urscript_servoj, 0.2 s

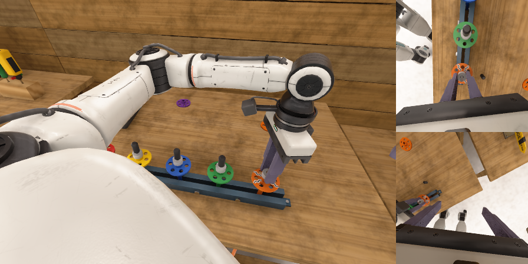R joints 118 15 -98 71 -65 98 -124, 503 -70 293, 0 0 -100, 0 -100 0, 128. L joints 85 39 -80 105 88 -97 27, 442 154 124, 0 0 -100, 63 77 0, 25. Torso joints 337. Base. Head 49 42. Camera 125 63 513, 49 56 -67, 75 -66 0
servoj([2.0523, 0.2660, -1.7107, 1.2367, -1.1299, 1.7137, -2.1720]) # right
rq_move(0) # right
servoj([1.4873, 0.6734, -1.4003, 1.8378, 1.5410, -1.7017, 0.4693]) # left
rq_move(204) # left
set_torso([0.337])
set_base([0.000, 0.000, 0.0000])
set_head([0.8545, 0.7326])

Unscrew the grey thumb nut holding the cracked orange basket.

servoj([2.0496, 0.2671, -1.7121, 1.2397, -1.1315, 1.7103, -2.1707]) # right
servoj([1.4879, 0.6749, -1.4067, 1.8385, 1.5398, -1.6948, 0.9841]) # left
rq_move(255) # left
set_torso([0.339])
set_base([0.000, 0.000, -0.0004])
